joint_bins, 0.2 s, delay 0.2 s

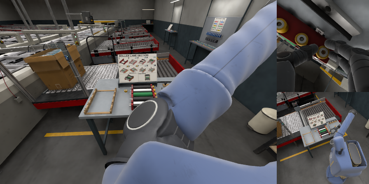R joints 51 139 -133 113 33 41 -59, 62 -768 52, 82 17 -55, -47 74 -47, 18, tips 0 -22 176, 15 13 176, -15 24 179. Torso joints 673. Base. Head -74 37. Camera 72 -93 653, 22 -77 -60, -96 -28 0

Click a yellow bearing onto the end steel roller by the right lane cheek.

127 127 129 129 128 126 128 6 128 127 128 128 129 128 128 128 128 128 128 128 128 128 128
